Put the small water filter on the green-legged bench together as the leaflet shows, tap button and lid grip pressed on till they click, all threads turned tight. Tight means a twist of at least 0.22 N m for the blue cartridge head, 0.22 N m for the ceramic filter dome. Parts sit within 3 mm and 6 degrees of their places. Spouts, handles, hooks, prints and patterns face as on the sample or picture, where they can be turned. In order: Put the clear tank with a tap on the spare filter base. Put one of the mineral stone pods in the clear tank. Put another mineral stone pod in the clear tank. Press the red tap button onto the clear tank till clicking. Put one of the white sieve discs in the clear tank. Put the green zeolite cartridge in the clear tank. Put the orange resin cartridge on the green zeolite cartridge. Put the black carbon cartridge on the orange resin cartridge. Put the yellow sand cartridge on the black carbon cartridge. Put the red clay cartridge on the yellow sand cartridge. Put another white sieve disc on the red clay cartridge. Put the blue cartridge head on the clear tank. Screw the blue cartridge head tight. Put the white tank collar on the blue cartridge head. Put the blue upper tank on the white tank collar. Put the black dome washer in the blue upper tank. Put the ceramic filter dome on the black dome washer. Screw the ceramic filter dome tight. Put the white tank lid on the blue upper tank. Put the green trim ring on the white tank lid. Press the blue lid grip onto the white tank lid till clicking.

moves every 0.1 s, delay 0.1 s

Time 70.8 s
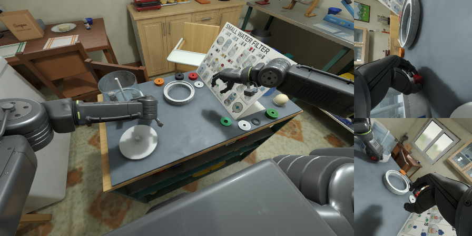C553 R548591357478595522432469566031t513517604i520561605m505561605r492534555l483533550e624554278 L468622354447582523460500408024t513480605i520443606m505442605r492466556l482467550e422555286 E478554

Lt500496500i500501500m501500500
Lt500496500
Lt500496500
Lt500495500
Lt500495499i499505499m500503500
Lt501485495i498511497m500508498r500500498l501500499
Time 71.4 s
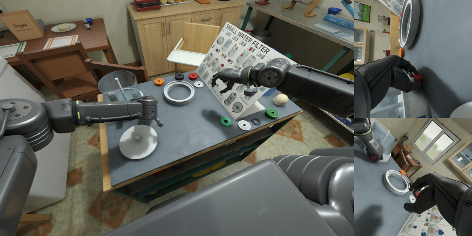C553 R548591357478595522432469566031t513517604i520561605m505561605r492534555l483533550e624554278 L468622354447582524460500408019t513474605i520444606m505442605r492466556l482467550e422555286 E478554

Lt503475489i498516495m500514495l501500498
Lt503473487i497518494m500515494r500500497
Lt503473487i497519493m500516493l500500498
R497499499 L499500497t503474488r500500498l500500498e500496500
R488497501501496498500 L499491495499501500500r500500498e498491500
